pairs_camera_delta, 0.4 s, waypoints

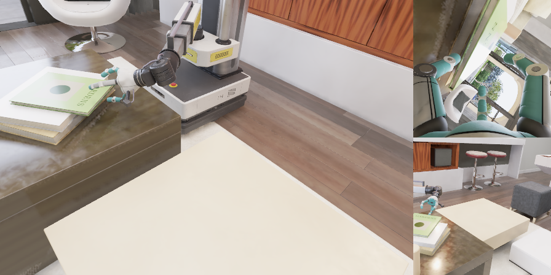R -375 -182 949, -94 13 32, -30 -76 -58, 88, tips 0 -52 147, 45 26 146, -45 26 147. Camera 712, 6 -76 -65

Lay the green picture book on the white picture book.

position x=-34 y=-15 z=-6 rotation rx=+0.7 ry=-2.0 rz=+2.4 grip=+3 thumb thumb_x=+0 thumb_y=-1 thumb_z=+0 index index_x=+1 index_y=+1 index_z=+0 middle middle_x=-1 middle_y=+1 middle_z=+0
